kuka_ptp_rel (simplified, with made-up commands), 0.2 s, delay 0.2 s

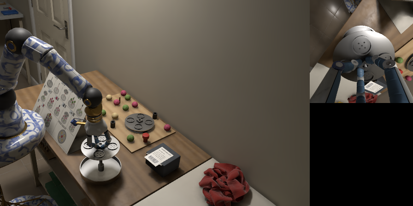R joints 68 23 10 104 2 51 -73, 310 -377 1018, 11 2 -99, 97 22 11, 14, tips 0 -7 144, 17 10 145, -17 7 145. Torso joints 577. Base. Camera -181 -1222 1861, 58 62 -53, 77 -64 9

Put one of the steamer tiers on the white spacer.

PTP_REL {A1 -1.21, A2 0.32, A3 -1.25, A4 1.35, A5 0.21, A6 -2.12, A7 4.96}
GRIP(0.0)
SET_thumb({thumb_x 0.0, thumb_y -1.1, thumb_z 1.0})
SET_index({index_x 2.8, index_y 0.8, index_z 2.6})
SET_middle({middle_x -3.5, middle_y 1.1, middle_z 3.1})
